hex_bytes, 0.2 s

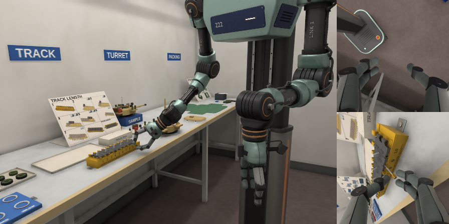R -167 392 1145, -77 63 1, 63 77 -2, 12, tips 0 -15 145, 12 15 147, -12 13 146. L 218 338 585, 4 100 2, -6 2 -100, 62, tips 0 40 146, 12 -39 147, -12 -39 147. Base. Camera 441, 0 20 98, 100 3 0

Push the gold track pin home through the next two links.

7E98127E67F47EC7BDE4D80080080080080080080081380680080080080080080083A800800800800800800800800800800800800
